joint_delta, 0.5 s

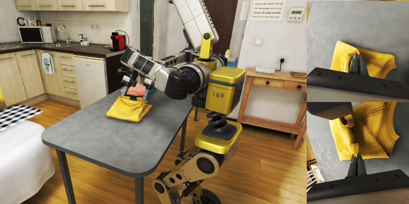R joints 91 34 -99 115 -95 55 -111, 390 -2 91, 10 45 -89, 25 -87 -42, 3. L joints 102 -8 -122 58 -83 88 76, 532 38 91, 16 46 -87, 27 -87 -41, 3. Torso joints 341. Base. Camera -270 818 545, 53 -74 -41, -80 -59 2

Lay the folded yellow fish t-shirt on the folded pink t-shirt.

R465540474496479444453501 L436450505416454514492502 B500500500
